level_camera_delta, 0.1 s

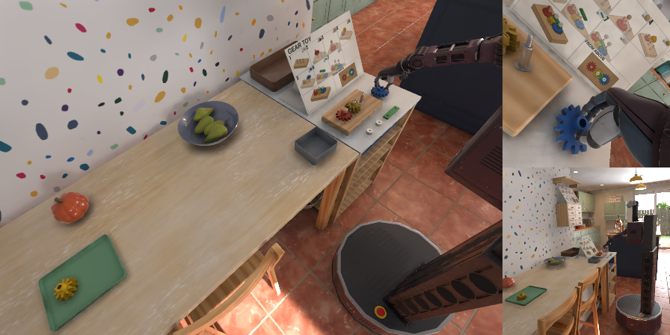R 515 770 964, 0 100 0, -66 0 75, 18, tips 12 22 104, 20 54 105, 5 53 105, -9 36 47, -18 35 43. Base. Camera 809, -9 81 59, 99 11 0

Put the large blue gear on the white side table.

R499500500500499500506t500496500i500505500m500504500r500500500l501499501 B500500500
